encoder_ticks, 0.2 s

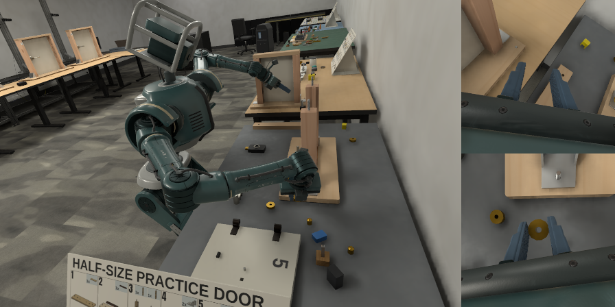R joints 79 50 -85 85 113 -75 -72, 492 -194 817, -11 50 -86, 98 21 -1, 29. L joints 56 120 -67 125 59 -37 57, 374 553 935, 70 31 -65, 41 -91 1, 38. Torso joints 282. Base. Camera 568 -900 1378, -32 82 -48, 95 29 -14
2950,2619,1079,3021,3330,1191,1232,29,2687,3416,1290,3476,2716,1622,2693,38,282,0,0,2048

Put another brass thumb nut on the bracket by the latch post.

2964,2589,1087,2994,3338,1156,1208,1,2687,3416,1290,3476,2716,1622,2693,38,282,0,0,2048
